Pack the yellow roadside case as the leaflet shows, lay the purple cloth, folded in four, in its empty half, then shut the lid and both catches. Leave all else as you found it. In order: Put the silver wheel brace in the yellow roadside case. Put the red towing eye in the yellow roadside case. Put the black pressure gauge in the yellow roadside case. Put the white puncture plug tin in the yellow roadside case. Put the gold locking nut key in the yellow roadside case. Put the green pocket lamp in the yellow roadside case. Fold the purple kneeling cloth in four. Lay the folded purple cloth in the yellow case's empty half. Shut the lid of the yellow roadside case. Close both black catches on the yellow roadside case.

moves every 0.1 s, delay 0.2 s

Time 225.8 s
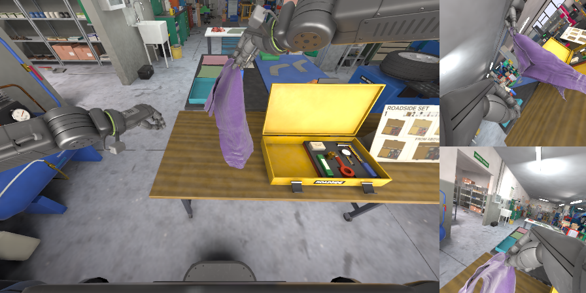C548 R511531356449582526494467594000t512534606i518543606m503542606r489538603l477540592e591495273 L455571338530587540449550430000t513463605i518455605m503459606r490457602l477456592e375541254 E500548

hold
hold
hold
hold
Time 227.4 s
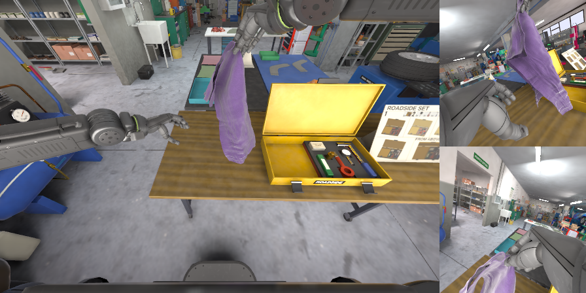C548 R512521356449582526494467594000t512534606i518543606m503542606r489538603l477540592e592495273 L470581339559581505462533413050t513492605i518429605m503429605r490429602l477428592e381539268 E500548

R500481499 L537526503475500473500
R500482499 L536526502476500472500
R500483498 L536526502476500472500
R501488498 L534525502478499473500
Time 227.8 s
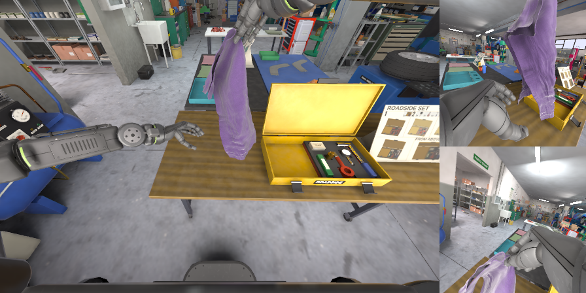C548 R512515356449582526494467594000t512534606i518543606m503542606r489538603l477540592e592495273 L483589340579559484469516406051t513492605i518429605m503429605r490429602l477427592e386552277 E500548

R501493498 L531523501480499475500
L524519501484499480500e526556496
L518514500488499485500e522544495
hold
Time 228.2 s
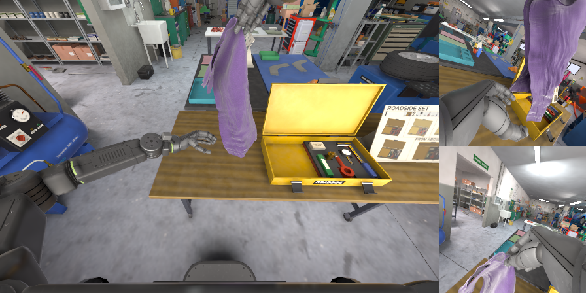C548 R512511356449582526494467594000t512534606i518543606m503542606r489538603l477540592e591495272 L494596341592528472471500404051t513492605i518429605m503429605r490429602l477427592e394574280 E500548

hold
hold
hold
hold
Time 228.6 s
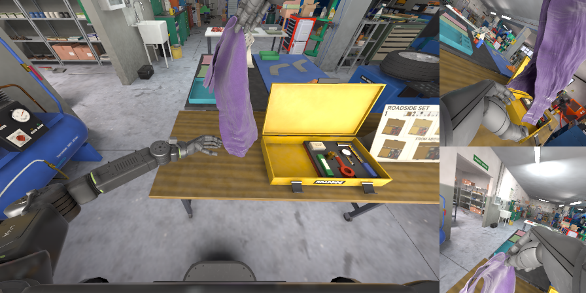C548 R512511356449582526494467594000t512534606i518543606m503542606r489538603l477540592e591495272 L499599341595512471471493404051t513492605i518429605m503429605r490429602l477427592e399585279 E500548

hold
hold
hold
hold
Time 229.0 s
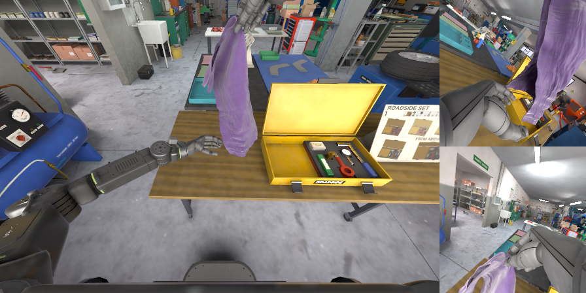C548 R512511356449582526494467594000t512534606i518543606m503542606r489538603l477540592e591495273 L499599341595512471472493404051t513492605i518429605m503429605r490429602l477427592e399585279 E500548

hold
L502500498
L509501497
L517501494
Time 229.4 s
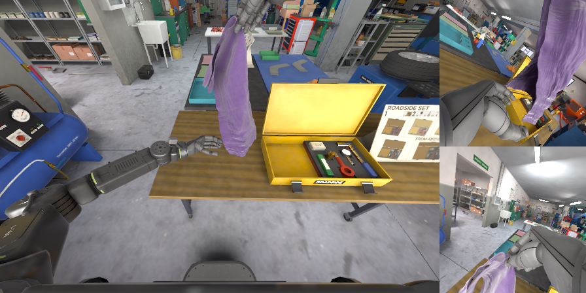C548 R512511356449582526494467594000t512534606i518543606m503542606r489538603l477540592e591495273 L499599341595512471472493404051t513492605i518429605m503429605r490429602l477427592e399585279 E500548

L527502492
L534502490
L535502490
L529501491
